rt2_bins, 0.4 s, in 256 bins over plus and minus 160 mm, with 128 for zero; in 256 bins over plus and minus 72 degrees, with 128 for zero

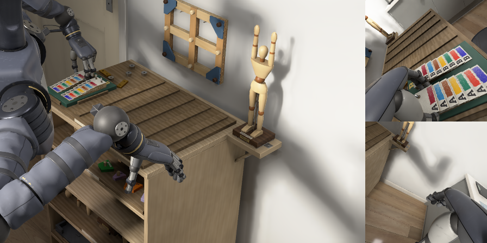R 341 -360 257, 0 0 -100, 94 34 0, 96, tips 15 -12 123, 21 106 124, 4 106 125, -13 107 122, -28 104 102. L 260 580 58, 0 0 -100, -57 82 0, 51, tips 15 -12 125, 24 -78 125, 7 -80 126, -10 -43 56, -22 -42 51. Base. Camera 126 -1453 1109, 21 82 -53, 97 -23 4

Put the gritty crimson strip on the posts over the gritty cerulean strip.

0 128 128 128 128 128 128 0 128 128 128 128 128 128 128 128 128 128 128 128 128 128 128 128 128 129 128 128 128 120 127 140 129 128 122 129 128 122 129 128 128 128 128 128 128 128 128 128
